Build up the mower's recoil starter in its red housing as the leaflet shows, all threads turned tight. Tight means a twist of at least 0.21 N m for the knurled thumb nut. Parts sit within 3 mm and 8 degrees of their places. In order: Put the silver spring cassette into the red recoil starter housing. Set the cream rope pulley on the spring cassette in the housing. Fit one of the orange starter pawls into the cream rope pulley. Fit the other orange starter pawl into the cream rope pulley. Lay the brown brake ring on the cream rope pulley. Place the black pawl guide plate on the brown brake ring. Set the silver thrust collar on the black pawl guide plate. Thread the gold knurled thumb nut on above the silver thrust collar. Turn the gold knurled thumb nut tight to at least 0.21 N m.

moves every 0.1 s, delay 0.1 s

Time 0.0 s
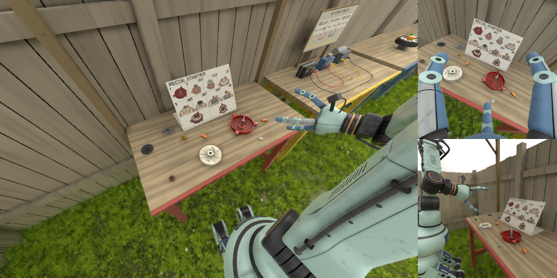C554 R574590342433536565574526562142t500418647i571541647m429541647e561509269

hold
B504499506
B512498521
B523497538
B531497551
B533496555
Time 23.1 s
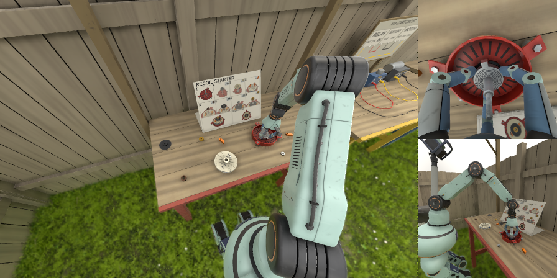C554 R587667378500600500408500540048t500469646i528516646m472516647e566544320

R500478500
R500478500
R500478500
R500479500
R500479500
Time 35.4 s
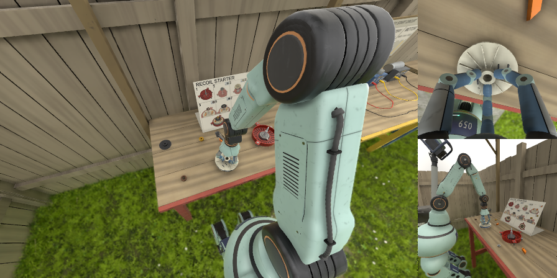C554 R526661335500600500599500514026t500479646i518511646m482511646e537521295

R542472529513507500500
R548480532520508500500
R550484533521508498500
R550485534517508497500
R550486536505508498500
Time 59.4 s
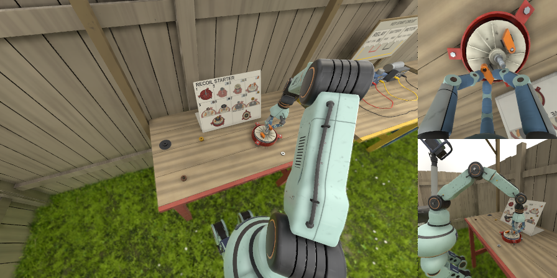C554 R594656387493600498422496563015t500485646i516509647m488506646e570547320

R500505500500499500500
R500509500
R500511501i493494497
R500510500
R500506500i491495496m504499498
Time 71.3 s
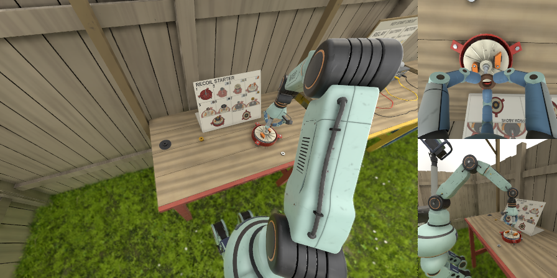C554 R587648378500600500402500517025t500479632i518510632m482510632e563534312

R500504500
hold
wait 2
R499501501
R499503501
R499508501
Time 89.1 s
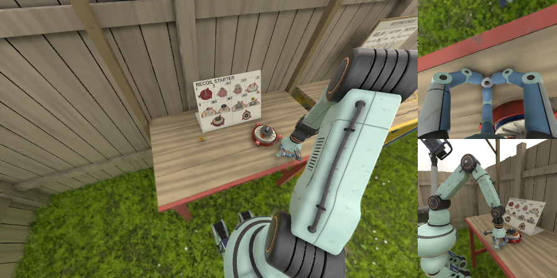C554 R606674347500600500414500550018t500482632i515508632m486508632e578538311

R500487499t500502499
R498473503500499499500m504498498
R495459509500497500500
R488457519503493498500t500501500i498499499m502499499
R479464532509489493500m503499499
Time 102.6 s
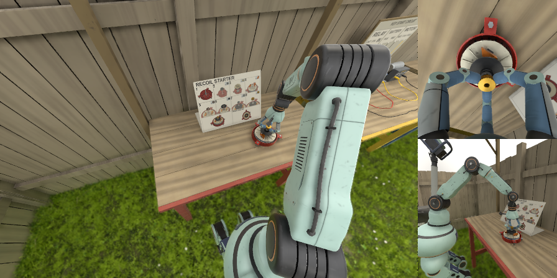C554 R587654379500600500471500596024t500479631i517510632m483509632e564537314

R500500500500560501500
R500500500500561501500
R501500500500559501500
R501500500500559501500
R500500500500559501500
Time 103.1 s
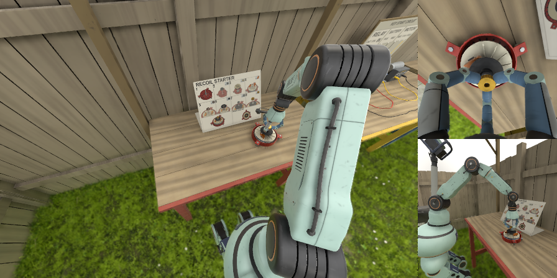C554 R587654379500600500573500568024t500479631i518509632m483509632e564538315

R500500499500560501500
R500500499500559501500
R500501500500560500500
R500500500499559500500
R500500499500559501500
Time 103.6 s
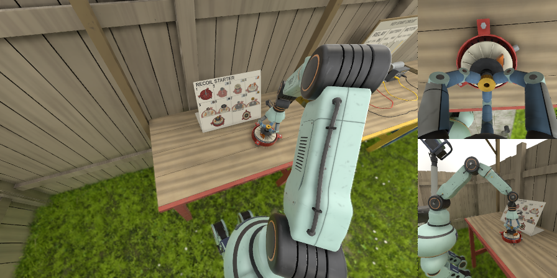C554 R587654379500600500593500464024t500479632i517509632m483509632e564537315

R500501500500560501500
R500500500500560501500i494497497m505495497
R500500500500560501500
R500501500500555501500
R500500500500536500500
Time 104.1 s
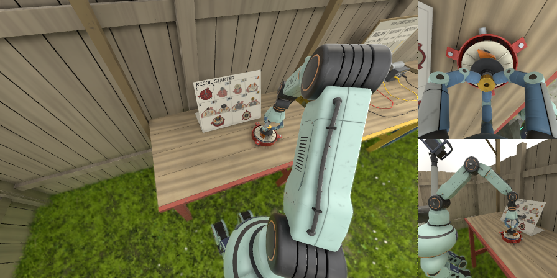C554 R587654378500600500509500400024t500478632i517509632m482509632e564537314

R500500500
hold
hold
R500501500500499500500t500502499i497498499m503498499
R500501500500493500500t500501500i499500500m501500500
R500500500500473500500t500498500i502501500m498501500
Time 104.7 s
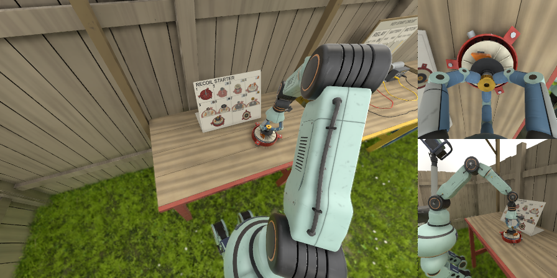C554 R587654378500600500489500401024t500478632i517509632m482509632e564537314

R500500500500452500500t500496500i504502500m496502500
R500500500500443499500t500496500
R500499501500441499500
R500499501500441499500t500499500i502501500m498502500
R500500500500441499500m499502500
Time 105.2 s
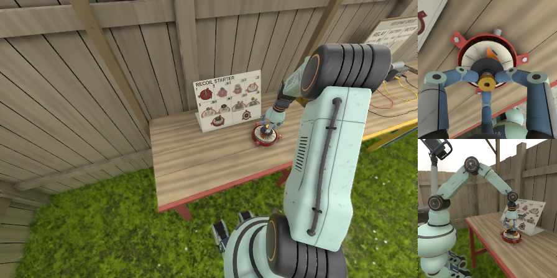C554 R587654379500600500566500425033t500474632i521512632m478510633e564537314

R500500500500440500500t500501500
R500500500500440500500i501501500m500501500
R500500500500441499500m500501500
R500500500500441499500
R500500500500442499500
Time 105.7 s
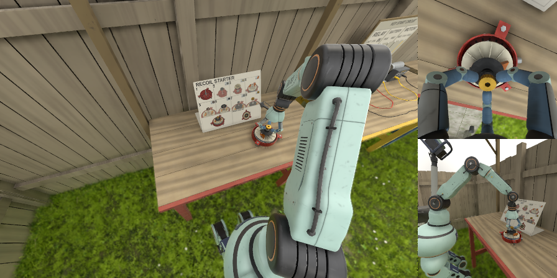C554 R587654379500600500596500526035t500474632i522513632m477512633e564537314

R500500500500441500500
R500500500500441500500
R500500500500441499500
R500500500500440499500
R500500500500440499500
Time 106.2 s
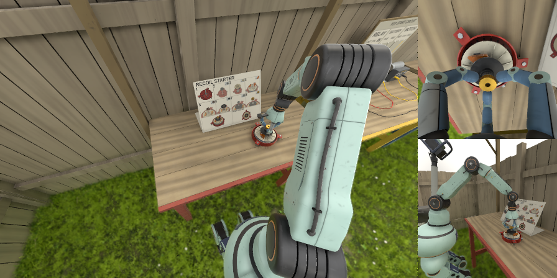C554 R587654379500600500520500598035t500474632i522513632m477513633e564537314

R500500500500440499500
R500500500500441499500
R500500500500440500500
R500500500500440500500
R500500500500441499500
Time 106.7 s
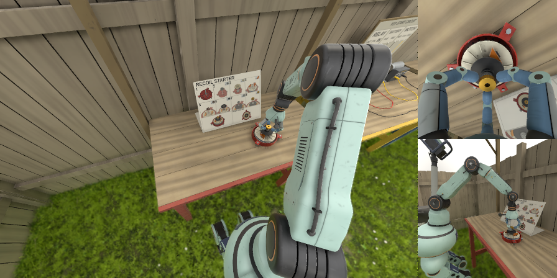C554 R587653379500600500421500561036t500474632i523513632m477513633e564537314

R500500500500441499500
R500500500500440499500
R500500500500441499500
R500500500500441499500
R500500501501445500500
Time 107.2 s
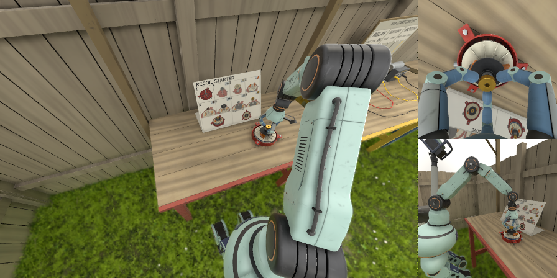C554 R587653379500600500410500456036t500474632i523513632m477513633e564537314

R500500500501466500500
R500500500500487500500
hold
R500500500
Rt500505500i496498500m504497500
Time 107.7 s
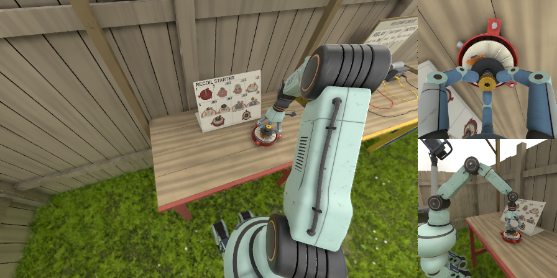C554 R587653379500600500445500416036t500474632i522513632m477513633e564537314

hold
R500500500500501500500i496498500m505498500
R500500500500502500500t500498500i496497500m505498500
R500500500500503500500i496497500m501500500
R500500500500507500500t500500499i499499499m502499499
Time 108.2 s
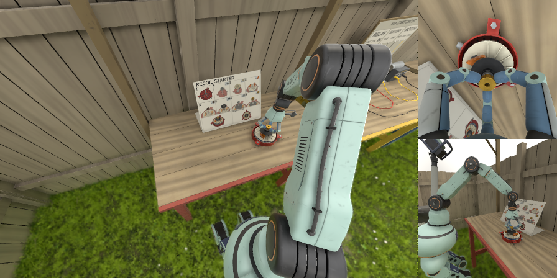C554 R587653379500600500444500417027t500477632i518510633m482511633e564537314

R500500500500516500500t500503499i496498497m505497497
R500501500500533500500t500505498i494497495m508496495
R500500500500549500500t500503499i495498497m505496496
R500500500500557501500
R500500500500558501500t500503499i494498498m505496497
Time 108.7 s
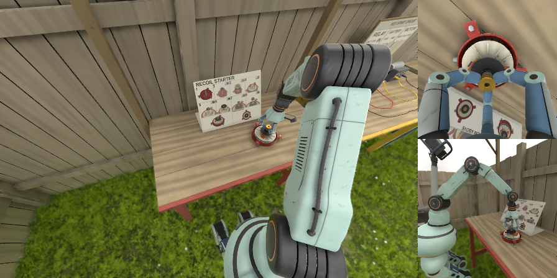C554 R587653379500600500408500462025t500478632i518509632m483511632e564537314

R501500500500559501500t500504498i494498497m506496496
R501500500500559501500i493498496m507496496
R500500500500559501500
R500500500499559501500m507495496
R500500500499559501500
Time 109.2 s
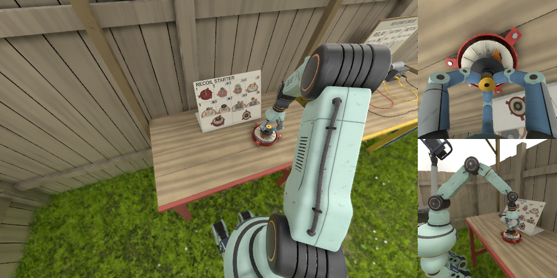C554 R587654379500600500424500565025t500479631i517510632m483511632e564537314

R500500500500559501500
R500500500501559501500
R501500500500559501500
R500500499500558501500
R500500499500558501500
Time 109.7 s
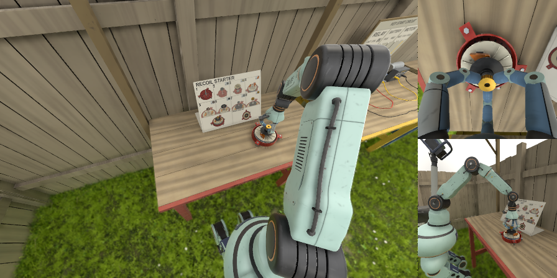C554 R587654379500600500524500597025t500479631i518510632m483511632e564537315

R500500499500558501500
R500500500500558501500
R500500500500558501500
R500500499500558501500
R500500499500558500500
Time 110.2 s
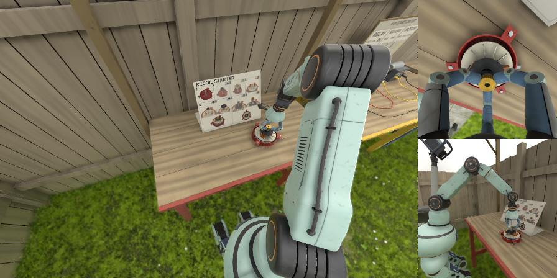C554 R587654379500600500597500524025t500479631i518510632m483511632e564537315

R500500500500559500500
R500500500500559501500
R500500500500558501500
R500500500500558501500
R499500500500559501500
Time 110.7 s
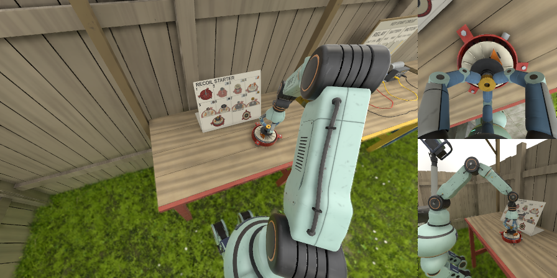C554 R587654379500600500566500425025t500479631i518510632m483510632e564538315

R500500500500559500500
R500500500500555500500
R500500500500534500500
hold
R500500500500502500500
